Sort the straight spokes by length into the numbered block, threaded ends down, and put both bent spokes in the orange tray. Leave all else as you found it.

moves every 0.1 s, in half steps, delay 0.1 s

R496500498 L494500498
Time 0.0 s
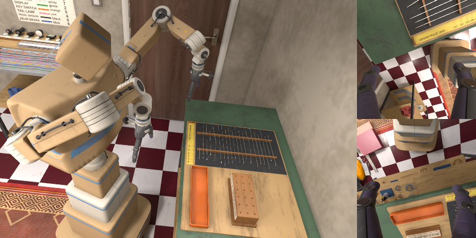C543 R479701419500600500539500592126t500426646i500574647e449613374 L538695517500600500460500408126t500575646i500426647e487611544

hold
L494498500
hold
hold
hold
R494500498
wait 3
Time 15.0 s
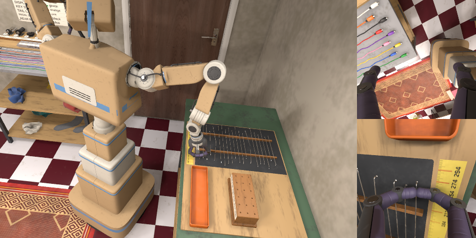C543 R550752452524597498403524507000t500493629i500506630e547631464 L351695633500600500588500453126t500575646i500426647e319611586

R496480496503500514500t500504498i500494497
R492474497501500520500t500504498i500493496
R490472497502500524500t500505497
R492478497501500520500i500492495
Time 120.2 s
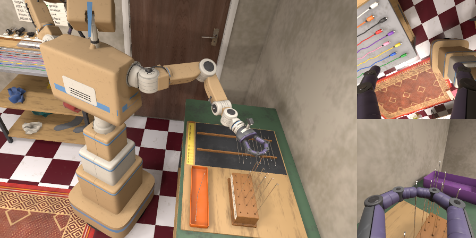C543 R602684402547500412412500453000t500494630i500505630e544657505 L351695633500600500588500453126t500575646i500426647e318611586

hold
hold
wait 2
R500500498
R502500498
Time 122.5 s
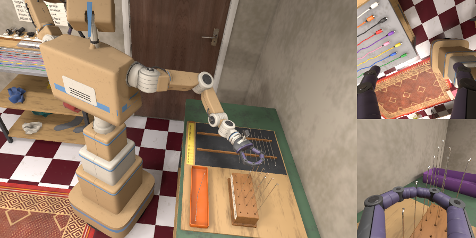C543 R602700402547500412412500453000t500494630i500505630e543672503 L351695633500600500588500453126t500575646i500426647e319611586

Rt500502499i500497498
Rt500501500i500499500
Rt500493500i500507500
Ri500508500
Rt500493500i500508500
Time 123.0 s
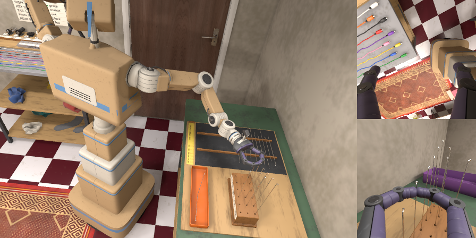C543 R602700402547500412412500453004t500489630i500509630e543672503 L351695633500600500588500453126t500575646i500426647e319611586

Ri500504500
R496498500t500499500
R489490517
R480484537502498502500
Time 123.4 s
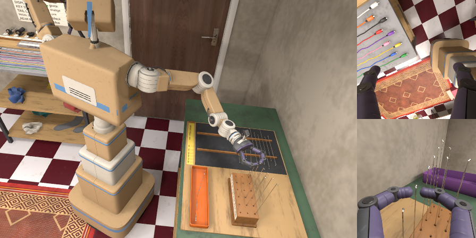C543 R602700403547500412412500453010t500486630i500513630e542671504 L351695633500600500588500453126t500575646i500426647e319611586

R480492555511492515500
R484504567518484529500
R485512579521476539500
R483518585519470545500e463410554 Le525500516
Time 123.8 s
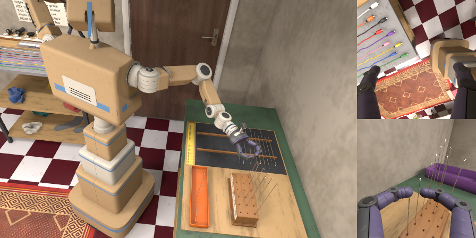C543 R598700418555518418418490443010t500486630i500513630e538658515 L351695633500600500588500453126t500575646i500426647e319611586

R482522585515468547500e463414545
R481524583511466547500e462420535
R481526583507464548500
R481528581503462548500
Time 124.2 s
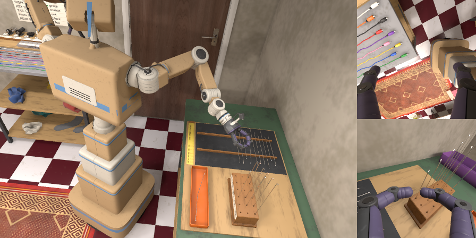C543 R595705434562540432437474427010t500486630i500513630e532642522 L351695633500600500588500453126t500575646i500426647e319611586

R479530578501460544500
R479532578499458542500
R477534578497456542500e471460512
R477534576495454540500e475464510
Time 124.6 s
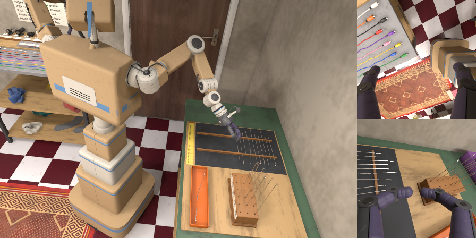C543 R591711452563559450471458414010t500486630i500513630e526632524 L350695633500600500588500453126t500575646i500426647e319611586

R477536576492452537500e477474510
R475538576492450535500e479482509
R475538574494448534500
R475538574492446533500
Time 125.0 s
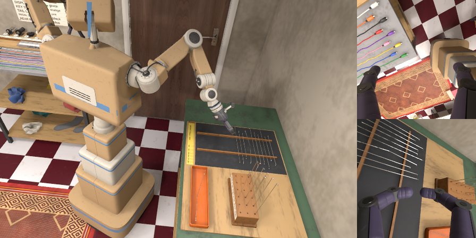C543 R586719469560573467512451414010t500486630i500513630e523627524 L350695633500600500588500453126t500575646i500426647e319611586

R475540572492446533500
R477540572492446531500
R478540570494444528500
R476542570492444529500e500508504
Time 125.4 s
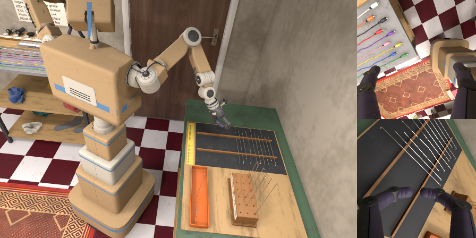C543 R581729487551585486558454433010t500486630i500513630e522626524 L350695633500600500588500453126t500575646i500426647e319611586

R476544568492442531500e502512506
R478542566490442529500e501520510
R480542567488442529500e494538524
R482540565488444527500e488550533
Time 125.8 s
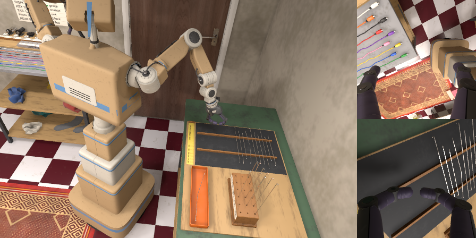C543 R576737500538593496585464462010t500486630i500513630e523629526 L350695633500600500588500453126t500575646i500426647e319611586

R485534551489454523500e490548529
R488524535491468517500e493542520
R495512514497482508500e497528512
R498504502
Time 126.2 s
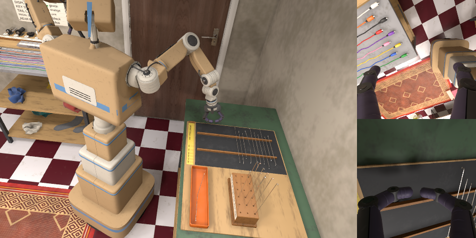C543 R573743511525597498597475493010t500486630i500513630e521636530 L350695633500600500588500453126t500575646i500426647e318611586

hold
hold
hold
hold
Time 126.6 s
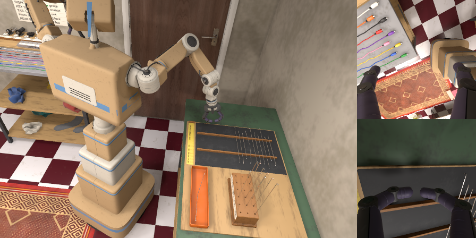C543 R573743511524597498597475493010t500486630i500513630e521636530 L350695633500600500588500453126t500575646i500426647e318611586

B502496500
B506486500
B513471500
R506506496500500502500 B518459500
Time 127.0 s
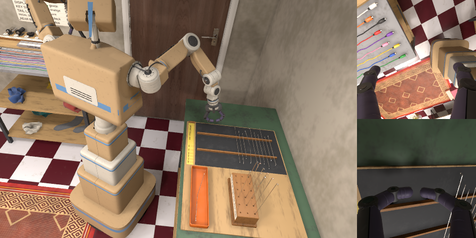C543 R581743509525597499596475493010t500486630i500513630e528637529 L357695632501600500588499453126t500575646i500426647e325611585

B522451500
B523449500
R503500508 B520455499
B515466500
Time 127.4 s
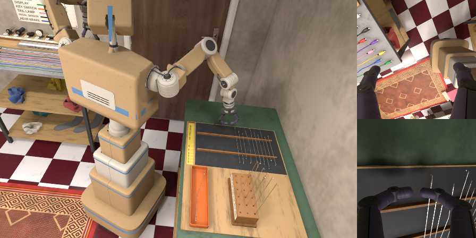C543 R602744509524597498597476493010t500486630i500513630e549637528 L379695632499600500588500453126t500575646i500426647e349611586

B509480500
hold
hold
hold
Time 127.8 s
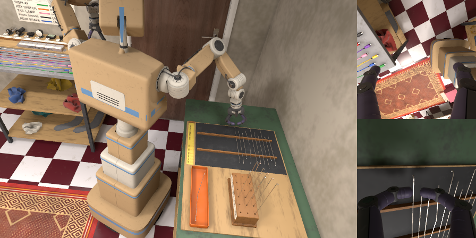C543 R606743508524597498597476493010t500486630i500513630e554637528 L383695631500600500588500453126t500575646i500426647e354611585

hold
hold
hold
hold
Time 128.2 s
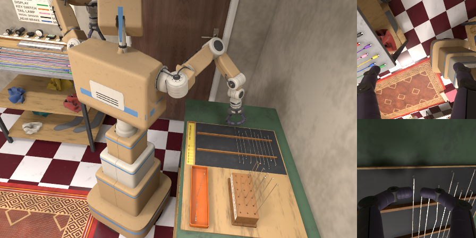C543 R607744508524597498597476493010t500486630i500513630e554637528 L384695631500600500588500453126t500575646i500426647e354611585

hold
hold
hold
R502512498
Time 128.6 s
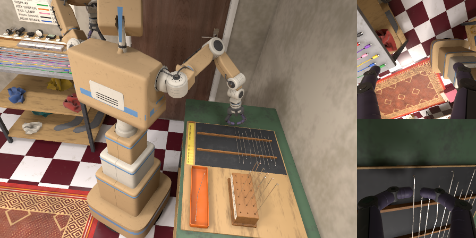C543 R606743508524597498597476493010t500486630i500513630e554637528 L383695631500600500588500453126t500575646i500426647e354611585

R504526496
R504532496e508538503
R504528498e499540510
R502524498e499536508
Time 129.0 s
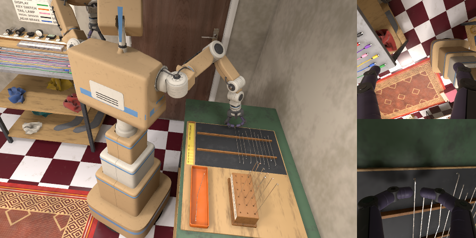C543 R607750508524597498597476493010t500486630i500513630e555644529 L383695631500600500588500453126t500575646i500426647e354611585

R500518498
R498510498
hold
hold
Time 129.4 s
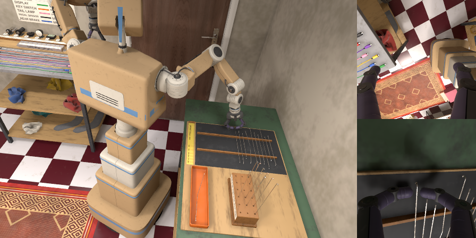C543 R607752508524597498597476493010t500486630i500513630e555647529 L383695631500600500588500453126t500575646i500426647e354611585

Rt500505500i500495500
hold
Rt500505500i500495500
Rt500504500i500495500
Ri500495500
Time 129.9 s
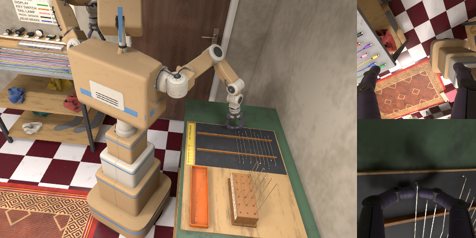C543 R607752508524597498597476493000t500492630i500508631e555647529 L383695631500600500588500453126t500575646i500426647e354611585

Rt500503500
Rt500501499i500496498
Rt500503497i500494496
Rt500504497i500493495
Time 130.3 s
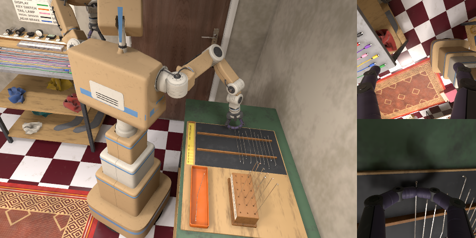C543 R607752508524597498597476493000t500493630i500506631e555647529 L383695631500600500588500453126t500575646i500426647e354611585

Rt500505497i500492495
hold
R500496498t500503499i500495498
R500494498500500502500
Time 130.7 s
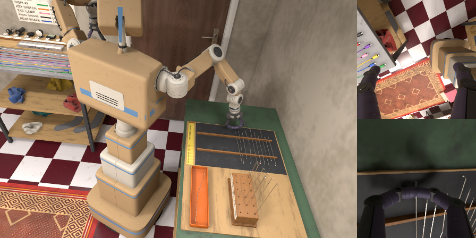C543 R607752508524597498597476493000t500494630i500505630e555646529 L383695631500600500588500453126t500575646i500426647e354611585

R498484498501500510500
R496474498501500518500
R494470498501500522500
R494472498501500522500
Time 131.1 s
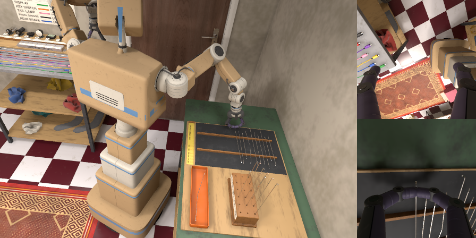C543 R606748508514599499599486493000t500494630i500505631e558643526 L383695631500600500588500453126t500575646i500426647e354611585

R496482496501500516500
hold
hold
hold
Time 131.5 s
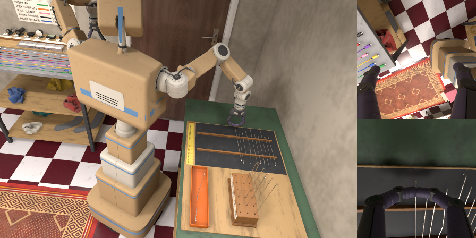C543 R605746508507600499599493493000t500494630i500505631e561641524 L383695631500600500588500453126t500575646i500426647e354611585

R501494490502516500500
R503488478502534500500
R506480464502550500500
R505476454504562498500e516470473
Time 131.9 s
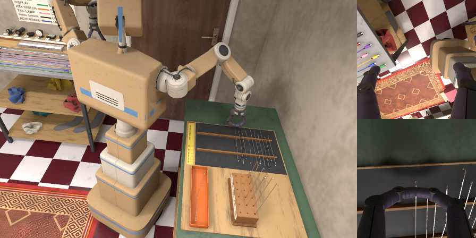C543 R606744504507600499596493472000t500494630i500505631e562639521 L383695631500600500588500453126t500575646i500426647e354611585

R505472448504568498500
R502468444504570498500
R500466442504570496500
R498462440506570494500
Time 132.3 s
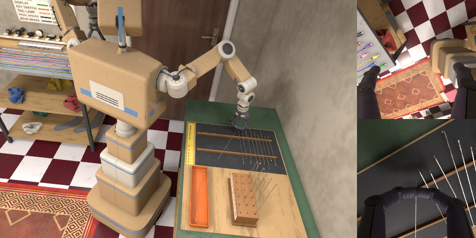C543 R607739495508600498575493434000t500494630i500505631e565631515 L383695631500600500588500453126t500575646i500426647e354611585

R496460438505566492500e504458468
R494458436505566490500e498456472
R492454432503568488500e492458476
R492452432501564486500e487460485
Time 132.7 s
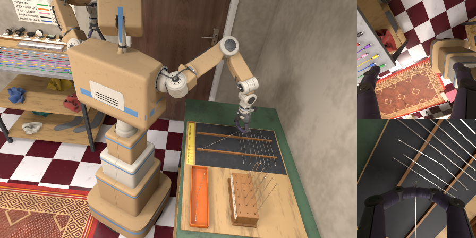C543 R606731482514599497535493407000t500494630i500505631e565623509 L383695631500600500588500453126t500575646i500426647e354611585

R487448429497564484500e481460489
R485444427495562482500
R483442425493562480500
R483442425491558481500
